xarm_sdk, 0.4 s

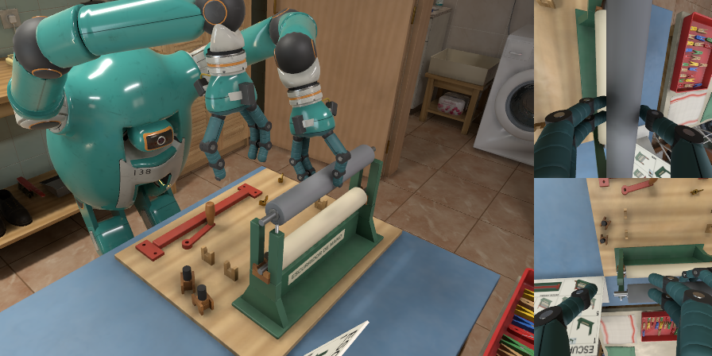R 608 -94 315, 16 1 -99, -9 100 -1, 70, tips 0 -44 145, 12 43 147, -12 43 147. L 665 67 242, 38 3 -93, 92 9 38, 39, tips 0 28 145, 12 -27 147, -12 -27 147. Base. Camera 1087 -497 671, -61 59 -53, 69 73 3
right.set_servo_cartesian([607.7, -94.1, 315.4, -179.6, 9.4, -174.6])
right.set_gripper_position(470)
right.move_thumb(0.0, -44.1, 145.5)
right.move_index(11.5, 42.7, 146.7)
right.move_middle(-11.5, 42.7, 146.8)
left.set_servo_cartesian([665.3, 66.8, 242.1, 157.9, 0.2, 95.2])
left.set_gripper_position(260)
left.move_thumb(0.0, 28.3, 145.2)
left.move_index(11.5, -27.4, 146.6)
left.move_middle(-11.5, -27.3, 146.6)
base.move(0.0, 0.0, 0.0)

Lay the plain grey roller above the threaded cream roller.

right.set_servo_cartesian([607.2, -94.1, 315.7, -179.6, 9.3, -174.5])
right.set_gripper_position(474)
right.move_thumb(0.0, -44.6, 145.3)
right.move_index(11.5, 43.0, 146.7)
right.move_middle(-11.5, 43.1, 146.8)
left.set_servo_cartesian([664.4, 66.5, 196.5, 157.9, 0.2, 95.1])
left.set_gripper_position(159)
left.move_thumb(0.0, 14.5, 141.3)
left.move_index(11.5, -16.3, 143.6)
left.move_middle(-11.5, -16.2, 143.6)
